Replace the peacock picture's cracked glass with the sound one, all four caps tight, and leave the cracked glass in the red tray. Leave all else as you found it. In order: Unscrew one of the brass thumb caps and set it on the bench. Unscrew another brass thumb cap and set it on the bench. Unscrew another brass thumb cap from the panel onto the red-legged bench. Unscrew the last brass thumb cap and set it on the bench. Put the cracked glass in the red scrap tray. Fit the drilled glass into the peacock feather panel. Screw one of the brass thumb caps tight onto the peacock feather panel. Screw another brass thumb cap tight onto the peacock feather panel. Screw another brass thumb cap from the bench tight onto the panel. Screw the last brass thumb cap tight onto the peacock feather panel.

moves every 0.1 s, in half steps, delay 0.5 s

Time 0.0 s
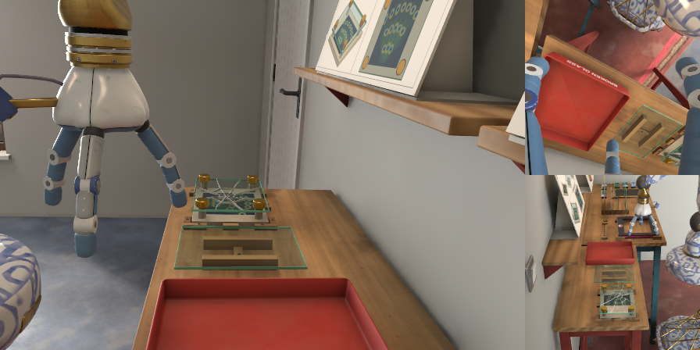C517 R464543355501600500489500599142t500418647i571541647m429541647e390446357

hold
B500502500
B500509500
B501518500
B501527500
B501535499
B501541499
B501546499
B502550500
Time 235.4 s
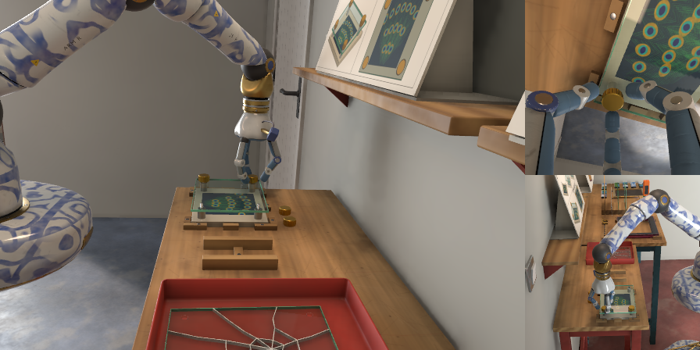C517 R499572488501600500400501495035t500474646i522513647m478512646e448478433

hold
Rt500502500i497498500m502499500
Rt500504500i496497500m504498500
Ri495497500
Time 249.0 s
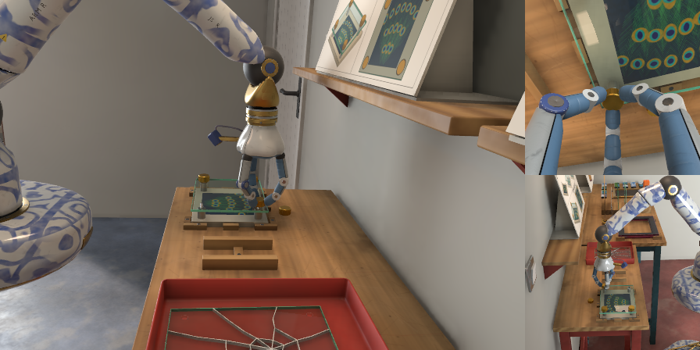C517 R504571447502600500571499571018t500484646i515508646m485509645e437466427

R502502499500620500500
R502502499500618500500
R501502497500618500500
R499502498500618500500
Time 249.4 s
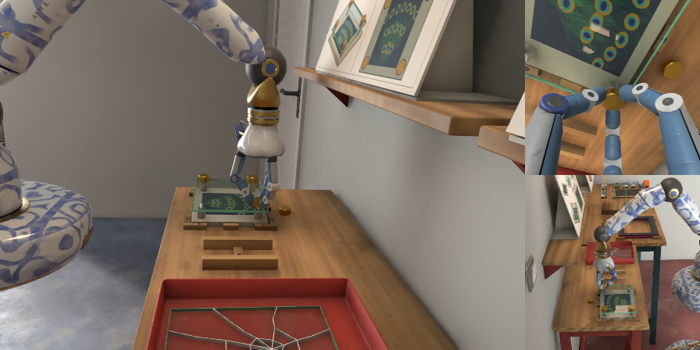C517 R504571447501600500600499492018t500484646i515508646m485509645e436466432

R499502498498618501500
R499502498498618501500
R499502498500618500500
R499502498500618500500
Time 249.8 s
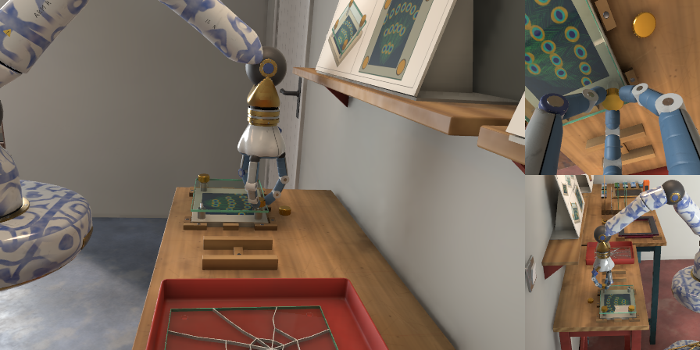C517 R504571448501600500559500419018t500484646i515508646m485509645e434467438

R499502498500618500500e491516544
R499502498498618501500m516488491
R497502499498618501500
R497502499498612501500
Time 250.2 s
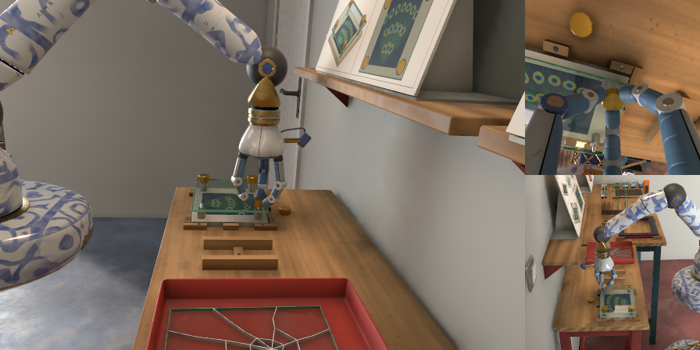C517 R504571448500600500477500403018t500484646i515508646m485509645e433468445

R498502501500570500500e494518531
hold
R498502501498504501500
R498502501498500501500
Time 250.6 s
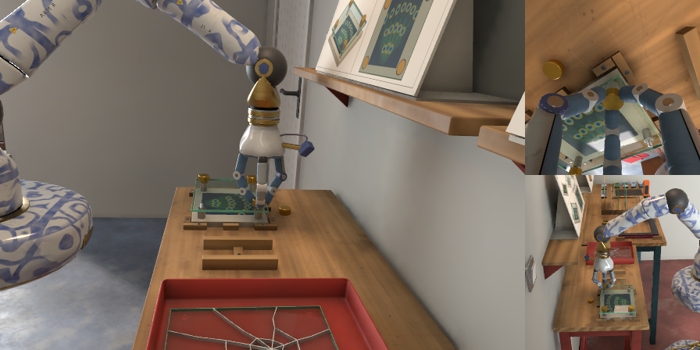C517 R504571447501600500411501454018t500483646i515508646m485509645e432471453

hold
Rt500512494i485492492m513491493
R498502501500498500500t500504498i495497498m505497498
R500500500t500499500i501500500m499500500e498506508
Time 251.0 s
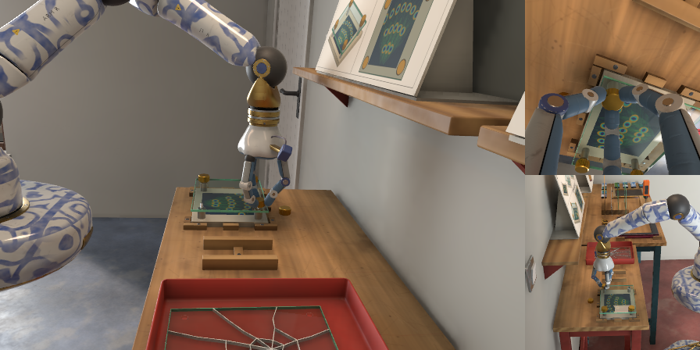C517 R504571447501600500400501506018t500483646i515508646m484508646e431474458

R500500500t500499500i501501500m499501500e499508513
R500500500500492500500t500499500i501501500m498501500e499508513
R500500500500472500500t500498500i501501500m498501500
R500500500500446500500t500494500i504503500m495503500
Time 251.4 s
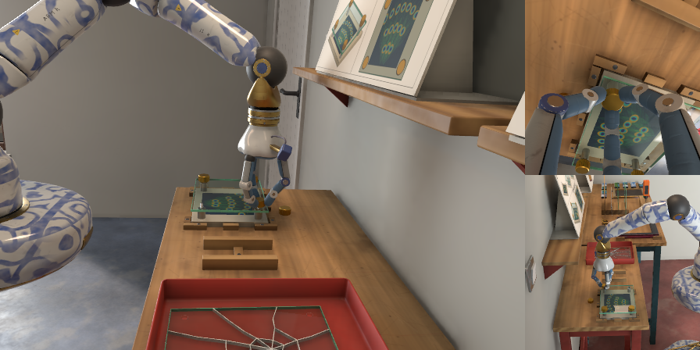C517 R504571447501600500400501506019t500483646i515508646m484508646e431474458

R500500500500414500500t500493500i505503500
R500500500500392500500t500495500m498502501
R500498500500382500500t500498500m499501501e507478457
R500498500500382500500
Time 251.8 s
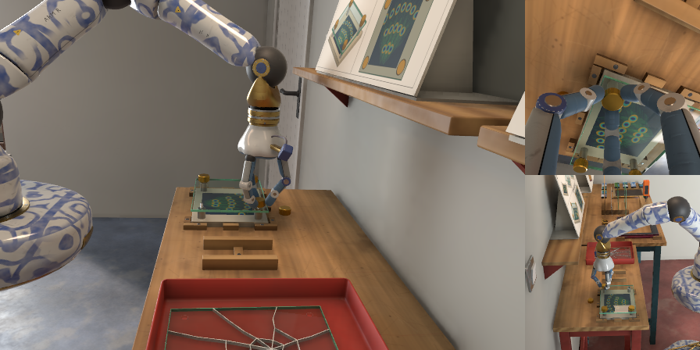C517 R504571447501600500400501501023t500481647i517509646m482510646e430476460

R500498500500382500500
R500500500500382500500
R499500498500382500500
R501498497500380500500
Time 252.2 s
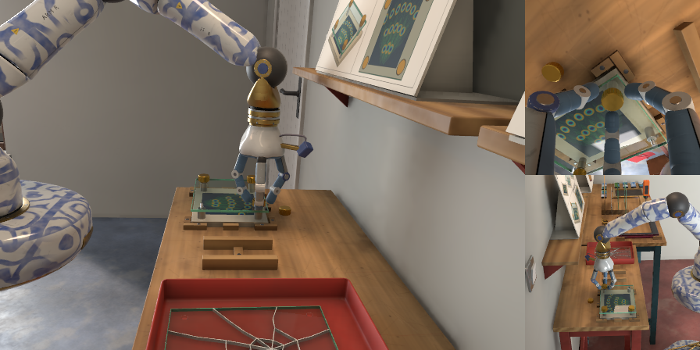C517 R504572448500600500414500449034t500474647i521512646m478512646e431473456

R500498500500380500500
R500500500501380502500
R500500500501380502500
R500500500500382500500
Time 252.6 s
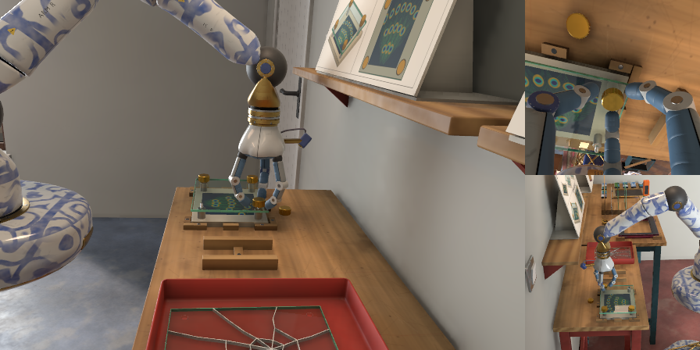C517 R504572447501600499494499400035t500474647i522512646m478512647e433469448

R500500500500382500500
R500500500501382502500
R502500499501382502500
R500498500500382500500
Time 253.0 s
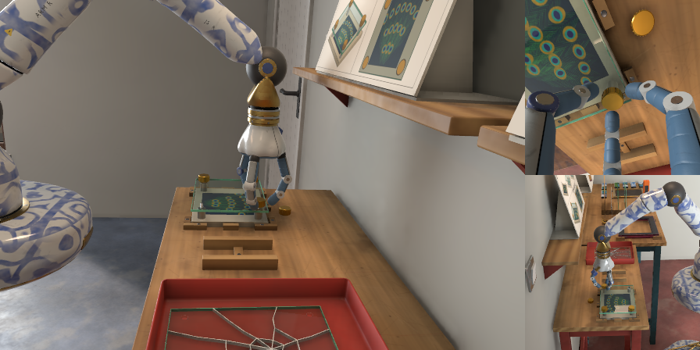C517 R504571447501600499573499432035t500474647i522512646m478512647e434467441

R500498500500382500500
R500500500500380500500
R500500500500382500500
R500500500500382500500
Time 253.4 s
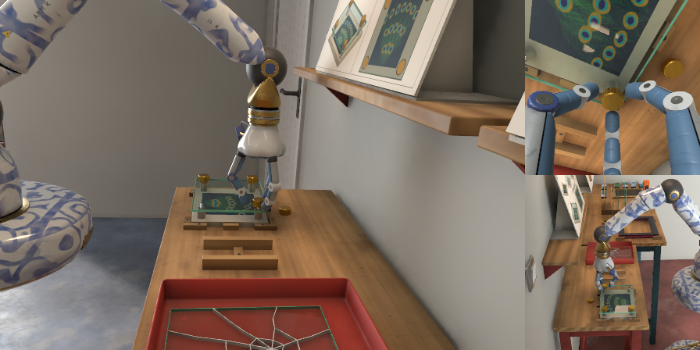C517 R504572447501600500599499513035t500474647i522512646m478512647e435466435

R499500498500382500500
R500500500500380500500
R500500500500380500500
R500500500498382501500e509504477
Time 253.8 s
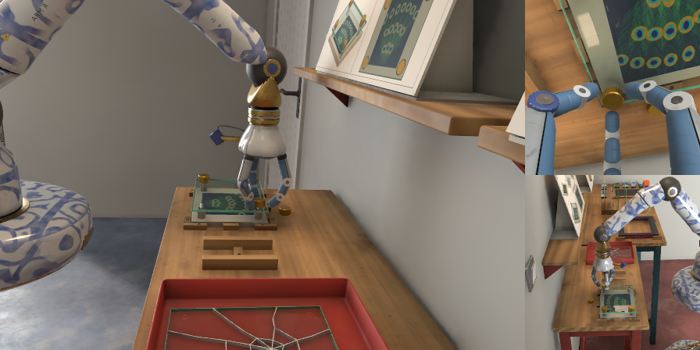C517 R504571447501600500554500584035t500474647i522512646m478512647e437466428

R500500500498382501500
R500500500500382500500
R499500498501380502500
R499500498501380502500
